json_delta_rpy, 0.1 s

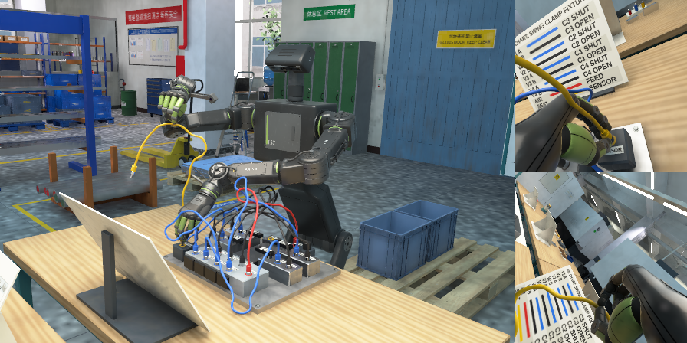R 636 -16 429, 57 23 -79, 56 60 57, 0, tips 18 36 107, 19 51 108, 7 45 63, -10 43 56, -22 42 51. L 610 4 85, 15 -15 -98, -98 -18 -12, 5, tips 16 -37 124, 25 -58 126, 6 -54 124, -10 -43 56, -22 -42 51. Base. Camera 1553 1011 612, -77 -60 -23, -62 79 3

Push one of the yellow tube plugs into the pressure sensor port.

{"left": {"grip": 0.00}}
